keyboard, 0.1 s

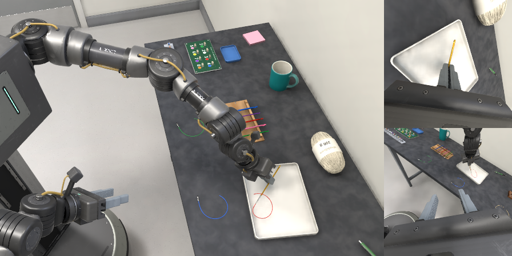R -218 845 456, 64 57 52, 77 -39 -51, 50. L 216 1030 605, 57 82 -5, 66 -49 -56, 3. Camera 1081, -2 78 62, 100 3 0

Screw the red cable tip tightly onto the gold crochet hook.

L> d1 f5 w1 x2
